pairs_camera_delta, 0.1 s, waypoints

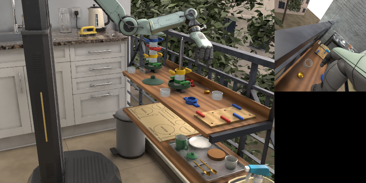R 346 -150 1521, -5 94 34, 45 33 -83, 44, tips 20 13 149, 20 99 150, 8 52 89, -13 49 80. Base. Camera 570, 1 -93 -36

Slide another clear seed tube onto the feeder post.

position x=+22 y=+29 z=-57 rotation rx=+4.6 ry=+0.0 rz=-10.0 grip=+1 thumb thumb_x=+0 thumb_y=+0 thumb_z=+0 index index_x=+0 index_y=+0 index_z=+0 middle middle_x=+0 middle_y=+0 middle_z=-1 ring ring_x=+0 ring_y=+0 ring_z=-1 | base forward=+0 left=+0 turn_left=+0.0
